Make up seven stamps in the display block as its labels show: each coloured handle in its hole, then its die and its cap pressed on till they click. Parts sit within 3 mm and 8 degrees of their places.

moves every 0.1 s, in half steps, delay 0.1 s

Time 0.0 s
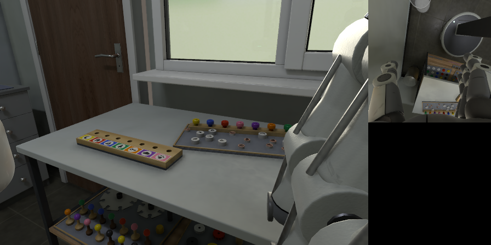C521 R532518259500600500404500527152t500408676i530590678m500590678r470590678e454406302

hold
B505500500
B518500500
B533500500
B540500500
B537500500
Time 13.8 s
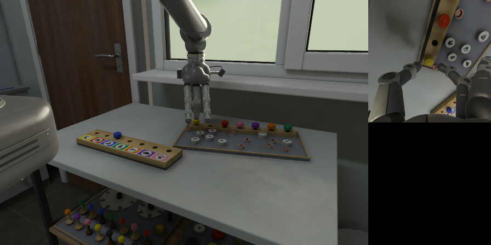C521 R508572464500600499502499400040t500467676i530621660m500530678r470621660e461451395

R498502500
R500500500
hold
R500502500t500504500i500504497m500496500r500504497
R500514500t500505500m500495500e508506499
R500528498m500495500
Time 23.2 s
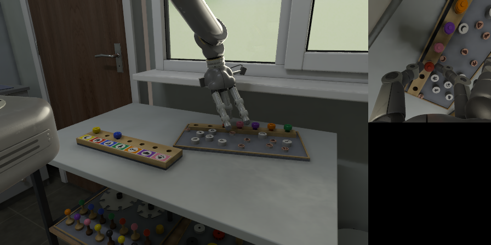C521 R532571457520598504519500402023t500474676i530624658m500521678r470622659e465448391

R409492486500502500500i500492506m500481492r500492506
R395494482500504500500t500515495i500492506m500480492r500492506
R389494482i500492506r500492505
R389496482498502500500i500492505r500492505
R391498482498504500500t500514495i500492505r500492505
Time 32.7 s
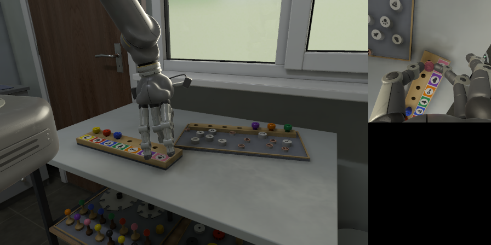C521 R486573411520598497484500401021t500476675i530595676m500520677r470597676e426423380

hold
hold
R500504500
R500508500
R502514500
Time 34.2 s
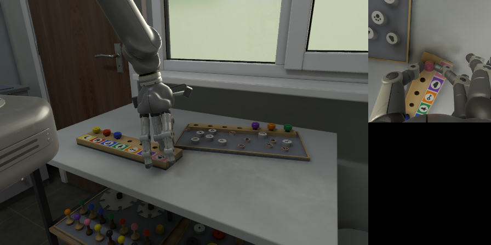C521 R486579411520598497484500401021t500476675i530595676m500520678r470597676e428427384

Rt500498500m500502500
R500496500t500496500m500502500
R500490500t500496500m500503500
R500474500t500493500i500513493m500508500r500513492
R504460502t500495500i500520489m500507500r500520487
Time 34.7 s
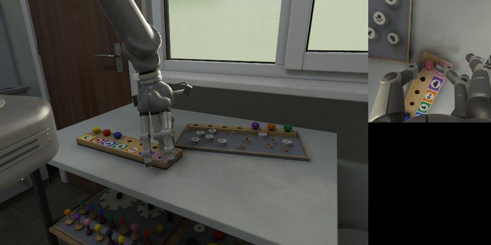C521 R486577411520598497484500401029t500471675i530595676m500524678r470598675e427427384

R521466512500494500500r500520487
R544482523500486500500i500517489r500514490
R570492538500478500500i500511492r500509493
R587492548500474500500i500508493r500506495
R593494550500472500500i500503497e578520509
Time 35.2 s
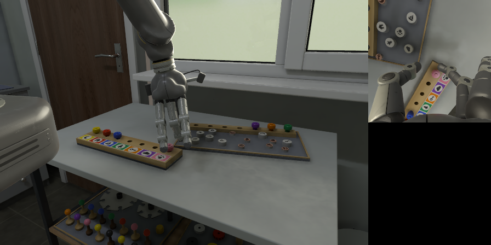C521 R497570418520598499497500400040t500467675i530622660m500530678r470622659e432425381

R595496551502472500500i500505496e580522505
R595496549502472500500i500505496
R593496550502470500500i500504496
R591498550502470500500
R593500550502472500500i500502498
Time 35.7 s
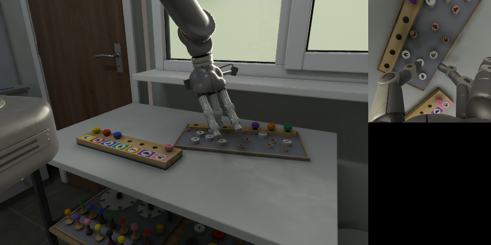C521 R526569433519598505527500404040t500467675i530622659m500530678r470624657e456434385

R593500550502472500500i500503497
R593500550502472498500i500503497
R595502551502472498500i500504496
R589506550502472500500
R576508543502476500500
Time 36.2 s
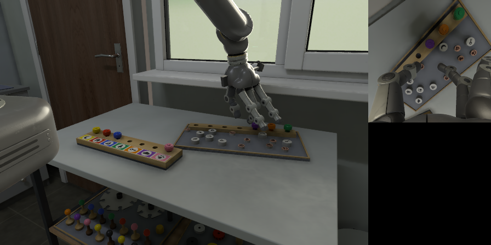C521 R551570447516598510552500415040t500467675i530621660m500530678r470624657e475451386

R555510530502484498500
R527510515502492498500
R508512505
R500508500
hold
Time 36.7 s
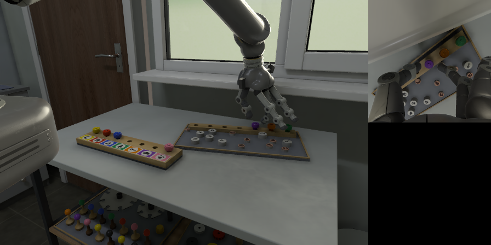C521 R559573451516598511559500419040t500467675i530622660m500530678r470624657e481459387

R498500502
hold
hold
hold
R500514500t500504500i500503497m500495500
R502530500
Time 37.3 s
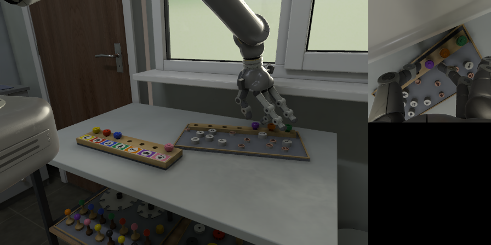C521 R559573451516598512559500419040t500467675i530622660m500530678r470624657e481459387

R502528498
R500516498t500504500m500495500
hold
Rt500504500m500495500
R500496500t500504500m500495500
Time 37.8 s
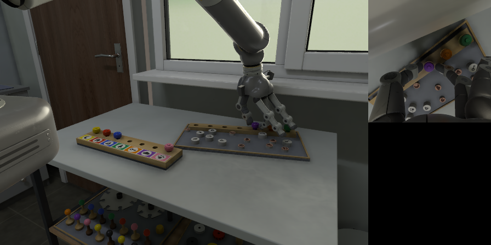C521 R559578451516598512558500419027t500473675i530621661m500523678r470624657e482462388

R500488500m500495500
R500468500t500501500m500496499
R494454497t500506498i500501499m500488495r500497502
R469462489500508500500t500512496i500497503m500481492r500493506
R440480477500516500500t500513495i500493505m500480491r500493506
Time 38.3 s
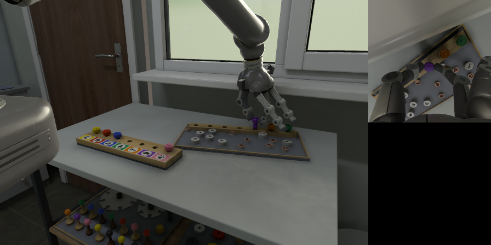C521 R558571451516598512558500418022t500474676i530620661m500519678r470622659e479455386

R415490467498522500500t500514495i500492506m500480492r500492506
R402492461498526500500i500492506r500492506e432432497
R396494458500528500500i500492505r500492506e428436494
R396496458500528502500r500492505
R396498458498528502500i500497502r500492505
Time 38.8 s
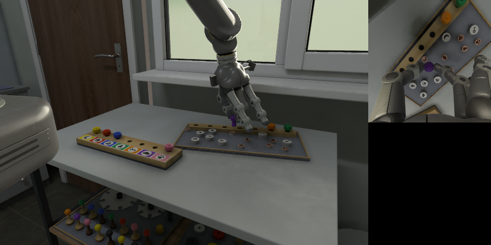C521 R536568442519598509540501408020t500475675i530610669m500519677r470612667e464440385

R396500458498528500500i500495503r500494504
R396500458498528500500i500494503r500493504
R396500458498528502500i500497502r500495503
R396502458498528502500i500497501r500498501
R398502461498528500500i500497501r500498501
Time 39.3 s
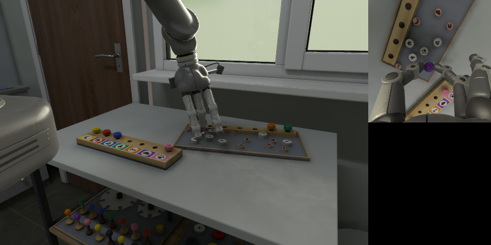C521 R507568430520598504514501401020t500475675i530602674m500519677r470601674e442429384

R398504461498526500500i500499500
R398506461498526502500i500497501
R411508464498524502500i500496502r500499500e441488485
R431510472498520500500
R462516484t500514495i500497501r500498500
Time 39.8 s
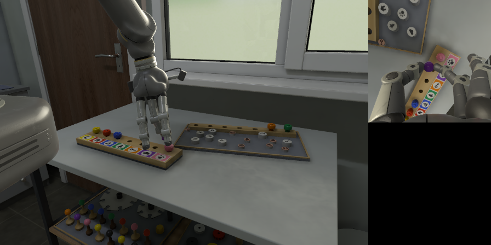C521 R480569419520598498489501401020t500475675i530598675m500519677r470599675e421423380

R486518496r500497501
R500512500500500502500r500496502
R502504500
hold
hold
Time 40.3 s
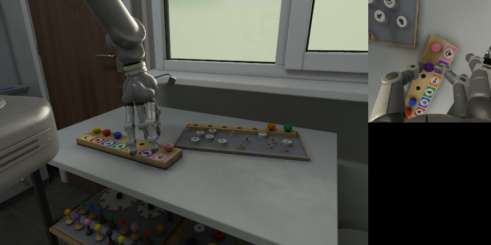C521 R475573417520598497484500401020t500475675i530594676m500519677r470595676e419424381

R500504500
R500510500
R500514500
R500518500
R500520500
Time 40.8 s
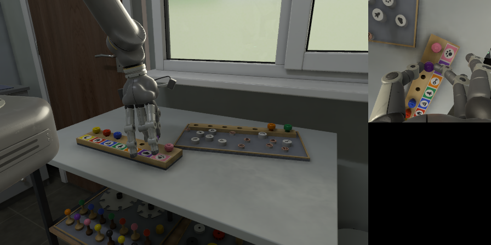C521 R475575417520598497484500401020t500475675i530594676m500519677r470594677e419425382

R500522500
hold
R500504500
hold
hold
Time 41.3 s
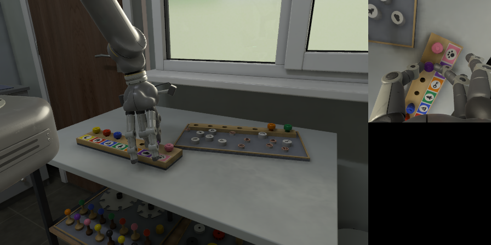C521 R475579417520598497484500401020t500475675i530594676m500519677r470594677e420428385

Rt500510497m500485495
Rt500504499m500495499
R500502500t500499500m500501500
Rt500498500m500502500
Rt500496500m500503500
Rt500496500m500503500
Rt500492500i500514493m500509500r500515492
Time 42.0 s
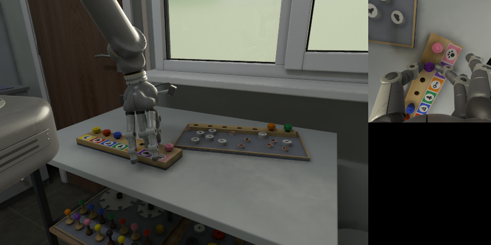C521 R475579417520598497484500401026t500473675i530594676m500522678r470594677e420428385

Rt500491501i500520489m500510500r500520488
Rt500495500i500522486m500510500r500521487
Rt500499501i500516489m500508501r500516489
Rt500501500i500511491r500511491
Ri500506495r500507494
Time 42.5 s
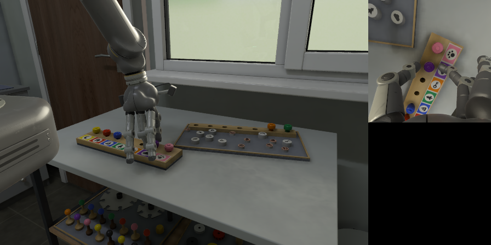C521 R475579417520598497484500401043t500466676i530618663m500532677r470617663e420428385

R500498500t500501500i500502498
R500494500i500505496m500502501r500505496
R500490500m500499500
R500474500m500496500r500503497
R506460501i500501499r500501499
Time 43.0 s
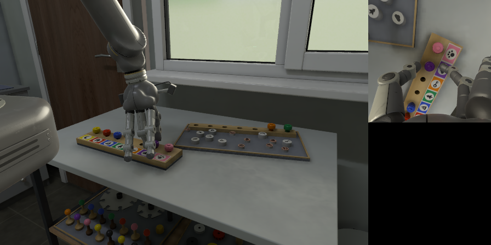C521 R475577417520598497484500401044t500467676i530624657m500535678r470624657e419426383

R529468507500492500500
R556484518500484500500
R584492527498478500500m500499500
R601492531500472500500
R605494532500470500500
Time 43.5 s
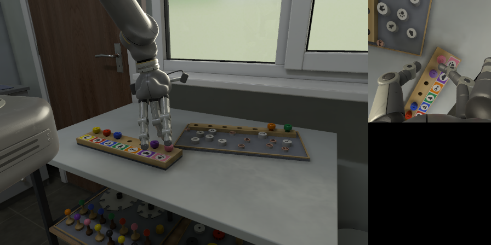C521 R486571421520598499495500400041t500467676i530625657m500531678r470625657e426425382

R607494532500470500500e588514502
R605496534502470500500
R607496534502470500500
R607498534502470500500
R607498534502470500500
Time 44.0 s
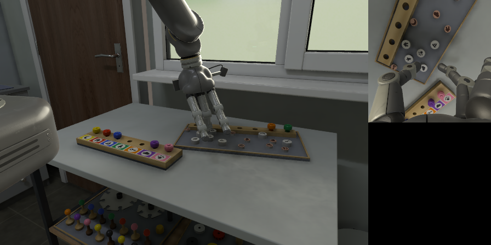C521 R516569430519598504524499403040t500467676i530625657m500531678r470625657e450430383

R607498532502470500500
R605500532502470498500
R605502534502470498500
R605502536502470500500
R607502534502470500500
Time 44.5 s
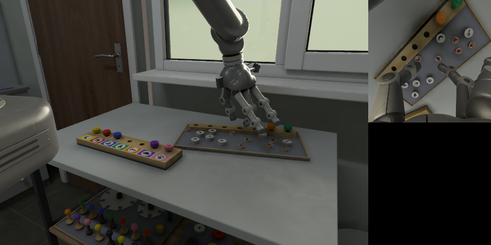C521 R548569440516598510554499416040t500467676i530625657m500531678r470625657e476446383

R605504534502472498500
R587508530502476498500
R566510523502480500500
R537512512
R511514505502498498500
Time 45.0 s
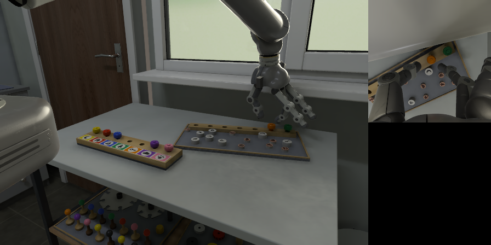C521 R570571447513598513571500430040t500467676i530625657m500531678r470625657e490464382

hold
hold
hold
hold
R500518500t500505500m500495500
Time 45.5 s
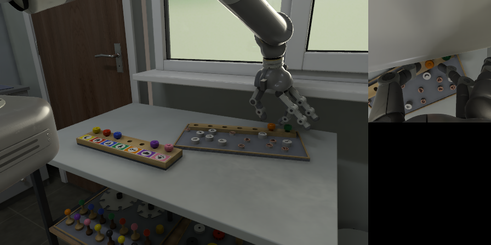C521 R572573448514598514572500430040t500467676i530625657m500531678r470625657e491466382

R500534500
R500530500m500495500
R502514500t500505500m500495500
Rt500504500m500495500
Rt500504500m500495500
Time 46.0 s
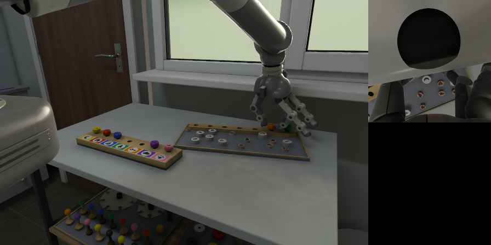C521 R572578448514598514572500430028t500473676i530625657m500524678r470625657e492470382

R498496500t500504500m500495500
R498486500t500501500m500498499
R500468500t500505498i500497502m500490496r500497503
R496454500500498500500t500510496i500493506m500482493r500493506
R478464496500490500500t500514495i500493506m500478491r500493506
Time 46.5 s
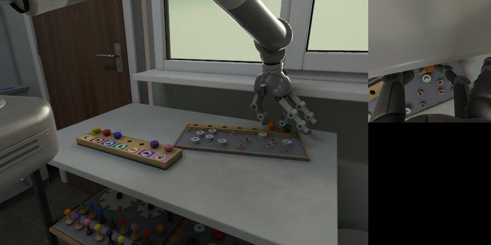C521 R572574448514598514572500430022t500475676i530623659m500521678r470624658e491465381

R455482489500482500500i500492506r500492506
R430492482500472500500t500514495i500492506r500492506e483430476
R412492478500466500500i500492506r500492506
R404494475500462502500i500492505r500492505
R402496477498462502500i500492505r500492505
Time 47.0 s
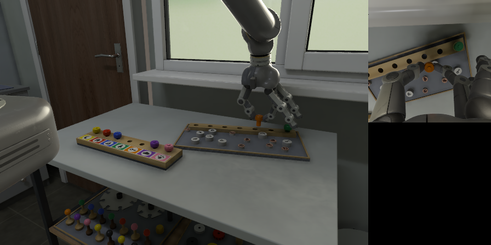C521 R555569444511598518586500449020t500476675i530611668m500520678r470612668e485447375

R404498477498462502500i500492505r500492505
R404496477500462502500i500492505r500492505
R406498478500462502500
R406498478498462502500
R406500478498462502500
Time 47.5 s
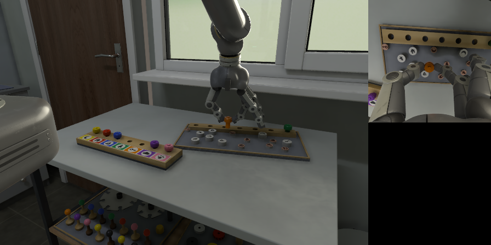C521 R528569438504598520599500484020t500476675i530600675m500520678r470600674e478433367

R406500478500462502500
R406500478500464502500
R406500478500464502500
R404500479500462502500
R406502478500462502500
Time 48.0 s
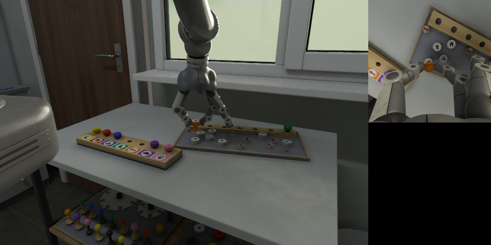C521 R501568431496598520598500520020t500476675i530599675m500520678r470600675e473425361

R406502478498462502500e488482485
R406502480498462500500
R406504478500462500500
R408506478500464502500
R424508482500470502500
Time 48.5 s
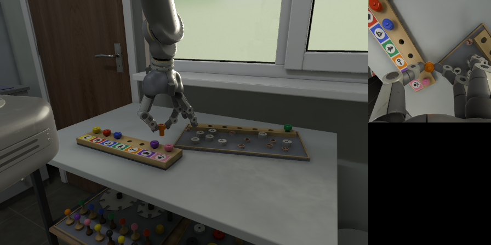C521 R475569425490598517584499554020t500476675i530599675m500520678r470600675e468420359

R445508488500478502500
R470512495500488502500
R492516499
R500512500
hold
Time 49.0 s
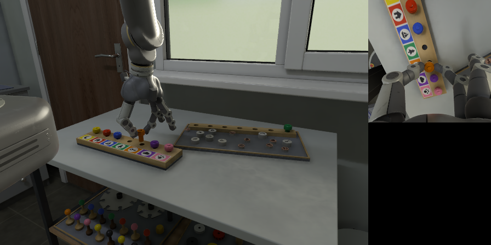C521 R465572423487598515575500566020t500476675i530599675m500520678r470600675e467421360

hold
hold
R502504500
R502510500
R500514500
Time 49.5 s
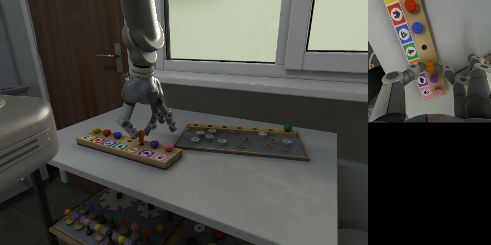C521 R465573423487598515576500565020t500476675i530599675m500520678r470600675e468421361

R500518502
R500520500
R500520500
R500514500
hold
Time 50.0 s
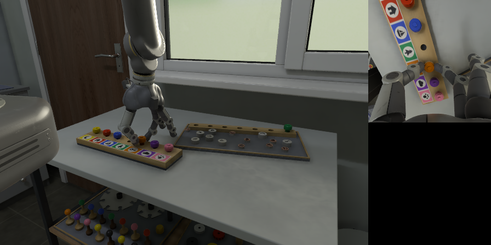C521 R465579423487598515576500565020t500476675i530599675m500520678r470600675e470425364

hold
Rt500510497m500484495
R500502500t500503499m500495498
Rt500499500m500501500
R500500500t500498500m500502500
R498496498t500496500m500503500
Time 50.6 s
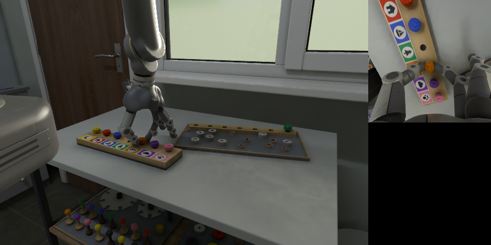C521 R465579423487598515576500565022t500476675i530599675m500521678r470600675e470425364

R498490498t500495500m500503500
R500474500t500492500i500512492m500508500r500512492
R504460502498496500500t500495500i500519488r500518488
R518468504496484498500i500519487m500505500r500519487
R537484508497472494500i500513490r500514490
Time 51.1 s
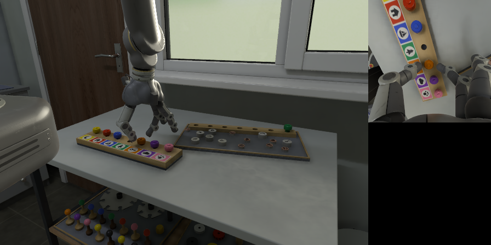C521 R465573423487598515575500566037t500468675i530609669m500529678r470609669e468422361

R557496512495466493500r500508493
R571496514495464493500i500508493r500505496
R577494514495464491500t500500501i500509492
R577496514497464492500
R575496516497464492500i500504496e532524502
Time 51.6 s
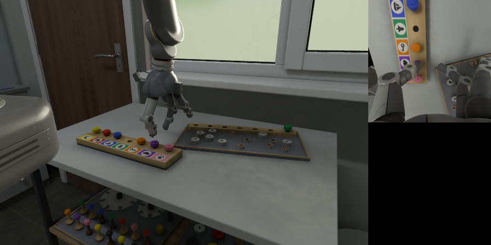C521 R483570426490599506548499588040t500467676i530623659m500530678r470624657e475426361

R577498514497464492500i500502498
R577498514499464490500i500502498
R575496514499466490500i500503497
R573496514499466490500
R575498514501464490500
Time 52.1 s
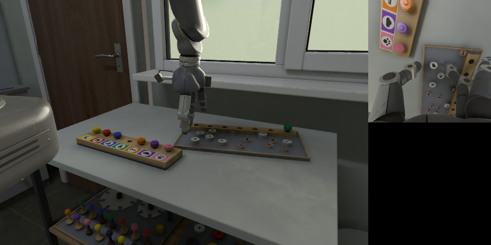C521 R502570430496600502518499598040t500468676i530623659m500530678r470624657e481431362

R577500514501464490500
R577498514501466490500
R575498514503466490500
R575500512503464490500
R577500513503464490500
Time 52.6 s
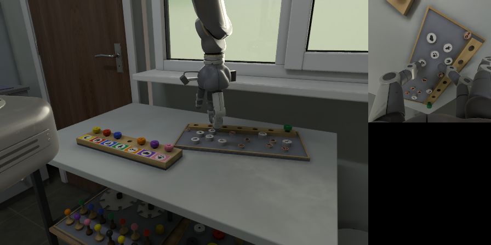C521 R526569434504600504480497598040t500468676i530622659m500530678r470624657e490440362

R575500512503466492500
R575500512505464492500
R575500512507464491500
R577500513507466491500
R577500514507466493500
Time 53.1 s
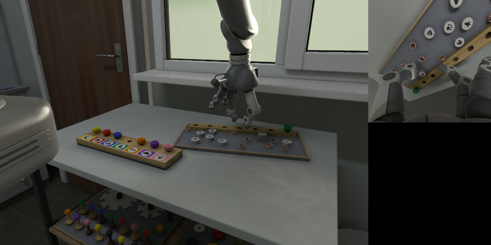C521 R547569438510599510448497585040t500468676i530622659m500530678r470624657e499449359

R577502514507464493500
R577502511507464493500
R575502512509464495500
R577502514509464495500
R579504513509466495500
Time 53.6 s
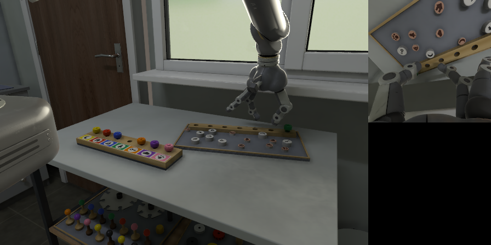C521 R568570442509598519422495562039t500468676i530622659m500530678r470624657e508464356

R575504512509466495500
R561506509509464495500
R546508507509466495500
R526510505506480497500
R508512503
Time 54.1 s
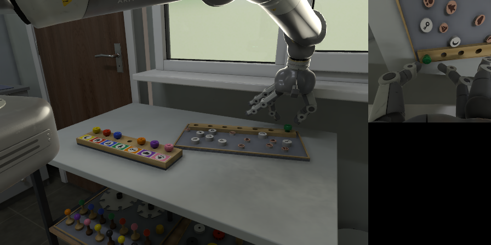C521 R585571444505596529406495534039t500468676i530622659m500530678r470624657e513482358

R500508502
hold
hold
hold
R496516500t500505500i500502498m500496500
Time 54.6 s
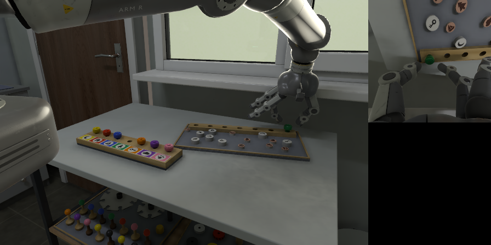C521 R585573445505595529406495533039t500468676i530622659m500530678r470624657e513482358

R496530500t500506500m500495500
R498528500t500506500m500495500
R500514500t500506500i500503497m500495500
R498504500t500506500m500495500
Rt500506500m500495500
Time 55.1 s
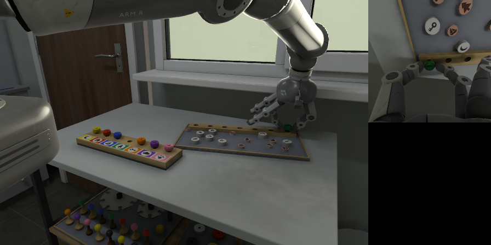C521 R585578444505595529406495533026t500475676i530621660m500524678r470624657e513485358

R500496500t500501500m500499500
R500488500t500505498i500502498m500491497r500499501
R500468500t500510495i500499501m500483493r500495504
R496452500t500515494i500495504m500477491r500492507
R474462497500506500500i500493506m500479492r500493506e501448476
